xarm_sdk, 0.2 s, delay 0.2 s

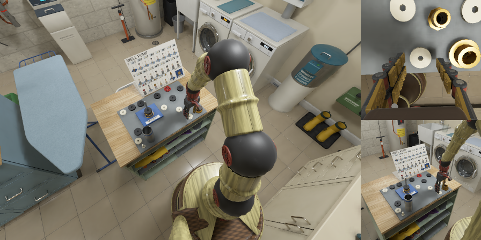R 569 7 862, 1 0 -100, 42 -91 0, 57. Camera 44 179 1732, 48 -9 -87, -19 -98 0
arm.set_servo_cartesian([569.0, 6.5, 861.6, 179.8, -0.6, 24.7])
arm.set_gripper_position(368)

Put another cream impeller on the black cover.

arm.set_servo_cartesian([570.7, 7.2, 839.3, 179.8, -0.5, 24.7])
